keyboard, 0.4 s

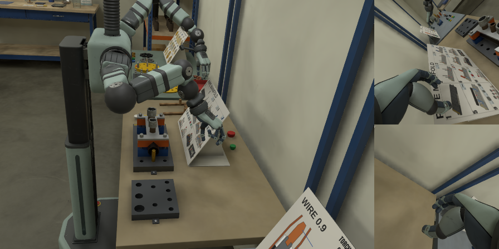R 130 558 965, 0 100 0, 96 0 -29, 40, tips 13 13 105, 20 66 106, 6 65 105, -9 34 55. L 114 514 1525, 2 100 2, -45 -1 89, 43, tips 13 -12 105, 20 -67 105, 5 -67 105, -8 -34 56. Base. Camera 808, 4 46 89, 100 -8 0

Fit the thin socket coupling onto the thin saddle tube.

L> d58 r14 w49 k1 q16 x1
